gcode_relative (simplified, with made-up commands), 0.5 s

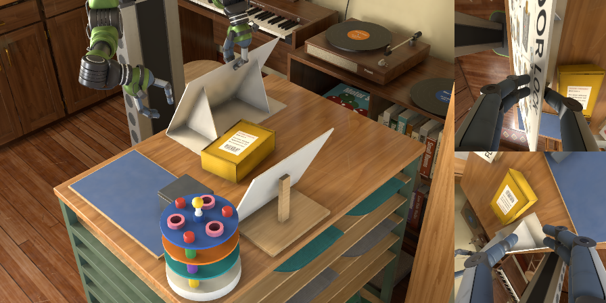R 533 -290 233, 15 50 -86, -21 -83 -52, 40, tips 0 -29 145, 12 28 147, -12 28 147. L 460 23 238, -20 -11 -97, 97 10 -21, 2, tips 0 12 146, 12 -8 146, -12 -6 146. Base. Camera 1871 -937 1160, -67 44 -60, 57 82 -4

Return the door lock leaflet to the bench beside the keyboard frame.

T1 G91 G1 X0.0 Y0.0 Z0.0 A0.0 B0.0 C0.0 S39.7
T2 G91 G1 X-0.2 Y-0.2 Z-0.3 A0.0 B0.0 C0.0 S48.8
T2 M100 (thumb) 0.0 21.4 0.3
T2 M100 (index) 0.0 -23.1 1.3
T2 M100 (middle) 0.0 -25.5 1.4
